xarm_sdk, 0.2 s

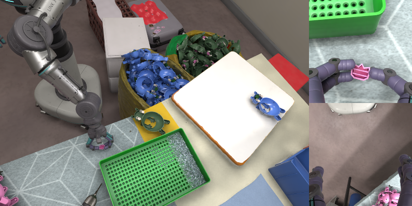R 270 55 244, 0 0 -100, 0 100 0, 83, tips 0 -50 96, 8 49 97, -8 49 97. L 383 435 15, 39 37 -84, 58 -81 -8, 14, tips 0 14 83, 8 -11 85, -8 -11 85. Camera 542 572 689, -50 -4 -86, -32 94 14
right.set_servo_cartesian([270.2, 54.9, 244.0, -180.0, 0.0, -179.9])
right.set_gripper_position(850)
right.move_thumb(0.0, -49.8, 96.1)
right.move_index(7.6, 49.0, 96.9)
right.move_middle(-7.6, 49.0, 96.9)
left.set_servo_cartesian([383.2, 435.4, 14.9, -174.7, -32.1, 33.0])
left.set_gripper_position(142)
left.move_thumb(0.0, 14.1, 83.5)
left.move_index(7.6, -10.8, 85.1)
left.move_middle(-7.6, -11.4, 84.8)

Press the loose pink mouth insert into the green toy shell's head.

right.set_servo_cartesian([270.1, 55.1, 244.3, -180.0, 0.1, -179.9])
left.set_servo_cartesian([356.9, 430.8, 13.6, -174.7, -32.1, 33.1])
left.set_gripper_position(0)
left.move_thumb(0.0, 12.4, 82.5)
left.move_index(7.6, -9.7, 83.6)
left.move_middle(-7.6, -9.6, 84.2)
